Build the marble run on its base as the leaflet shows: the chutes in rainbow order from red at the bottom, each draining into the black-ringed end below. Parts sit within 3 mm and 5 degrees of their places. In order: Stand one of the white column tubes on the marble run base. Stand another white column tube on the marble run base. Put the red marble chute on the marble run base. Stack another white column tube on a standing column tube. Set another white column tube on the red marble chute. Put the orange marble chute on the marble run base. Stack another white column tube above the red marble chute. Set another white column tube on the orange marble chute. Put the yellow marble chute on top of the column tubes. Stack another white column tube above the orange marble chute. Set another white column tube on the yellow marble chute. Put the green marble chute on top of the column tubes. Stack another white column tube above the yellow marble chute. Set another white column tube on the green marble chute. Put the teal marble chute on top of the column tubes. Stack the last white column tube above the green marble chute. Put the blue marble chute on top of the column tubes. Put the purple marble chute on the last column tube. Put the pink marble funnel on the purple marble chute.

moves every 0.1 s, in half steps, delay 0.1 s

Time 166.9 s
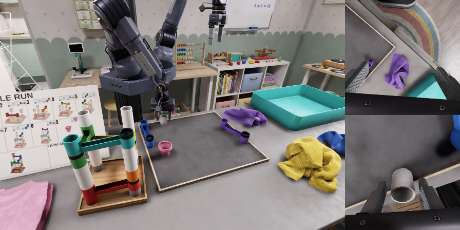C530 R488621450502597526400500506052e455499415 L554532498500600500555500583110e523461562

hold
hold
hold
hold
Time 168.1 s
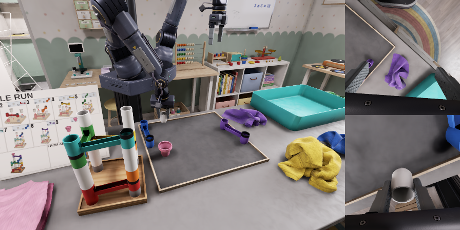C530 R488615450502597525400500506035e452495416 L554532498500600500555500583110e523461562

R474418459502508501500
R461432437500514500500
R454442428500516500500
R452444426502516501500
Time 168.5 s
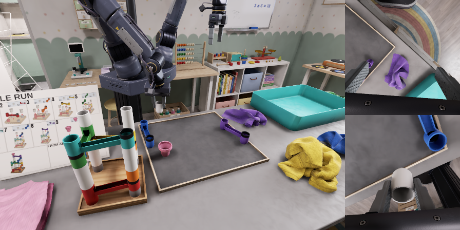C530 R480595440504597525401501513035e430480426 L554532498500600500555500583110e523461562

R451444423502516501500
R453446424500516500500
R453446424499518502500
R451444423499518502500
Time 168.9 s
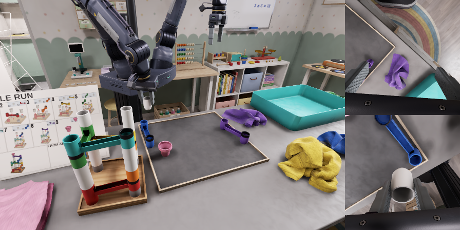C530 R470584425507597525403500524035e422475433 L554532498500600500555500583110e523461562

R452446426500516500500
R453446424500516500500
R451444423500516500500
R452446426500516500500
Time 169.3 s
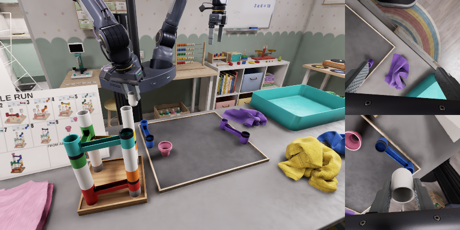C530 R459571408510597524407500537035e417471440 L554532498500600500555500583110e523461562

R453444424500518500500
R453446424499518502500
R449452422499516502500
R448458420500516500500
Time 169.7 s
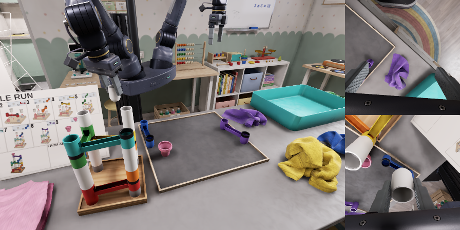C530 R448558392513597522413500549035e416471440 L554532498500600500555500583110e523461562

R445474417500516500500
R445490417500516500500e475524480
R459508436499512502500
R475518457499508502500
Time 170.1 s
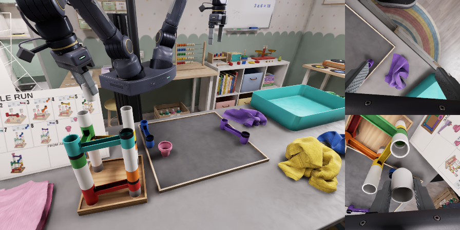C530 R435551374516597521419500559035e413477432 L554532498500600500555500583110e523461562

R492514480
R500506494500500500500
hold
hold
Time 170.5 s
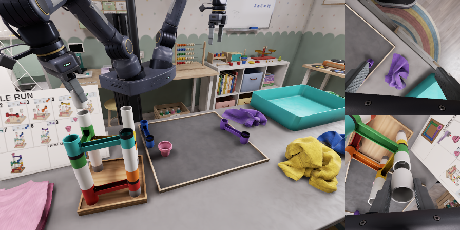C530 R432554369516597520421500562035e413481429 L554532498500600500555500583110e523461562

hold
hold
hold
R503500499
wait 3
R503516499
R503528499
R501528498
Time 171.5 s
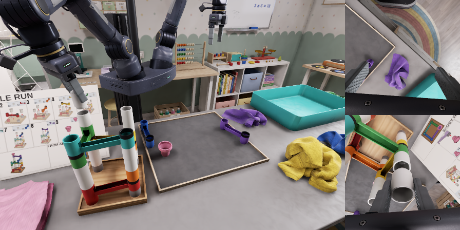C530 R432555369516597520421500561035e413482428 L554532498500600500555500583110e523461562

R501520498
R503516497
R503516497
R503510499
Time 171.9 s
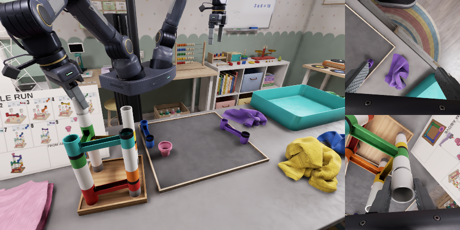C530 R432560369516597520421500562035e412483427 L554532498500600500555500583110e523461562

R503504499
hold
hold
R503502497500500500513
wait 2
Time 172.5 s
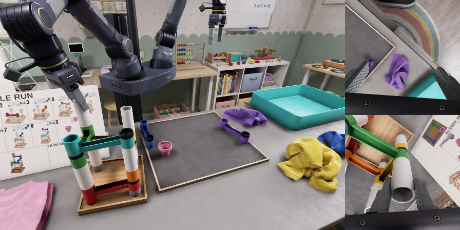C530 R432561369516597520421500562035e412483427 L554532498500600500555500583110e523461562

hold
hold
R503500499
R503486499
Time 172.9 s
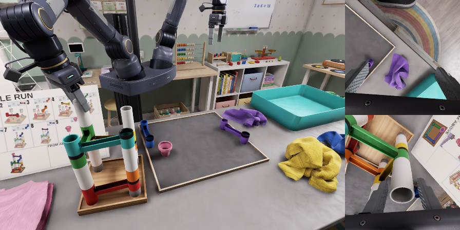C530 R432561369516597520421500562048e412483427 L554532498500600500555500583110e523461562

R503460499
R510444508499496502500
R524446521497490501500
R536478536497482503490
